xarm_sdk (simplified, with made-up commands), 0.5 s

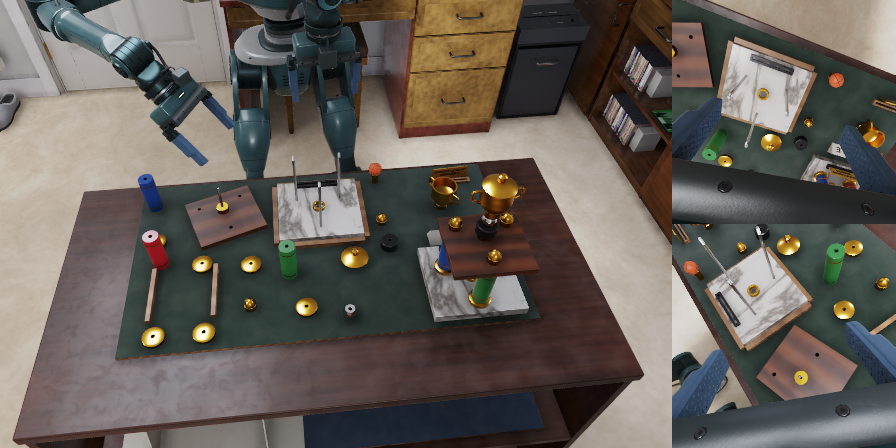R 508 -218 231, 35 56 -75, 86 -52 1, 110. L 478 14 292, 0 0 -100, 0 100 0, 110. Base. Camera 1366 -158 925, -64 14 -76, 22 98 -1
right.set_servo_cartesian([507.7, -218.2, 231.0, 179.0, -41.3, 59.5])
right.set_gripper_position(850)
left.set_servo_cartesian([477.8, 14.2, 292.3, -180.0, 0.0, -180.0])
left.set_gripper_position(850)
base.move(0.0, 0.0, 0.0)

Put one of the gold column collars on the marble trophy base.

right.set_servo_cartesian([507.8, -218.0, 231.0, 179.0, -41.3, 59.5])
left.set_servo_cartesian([477.9, 14.5, 292.3, -180.0, 0.0, -180.0])
base.move(41.0, -73.8, 3.6)
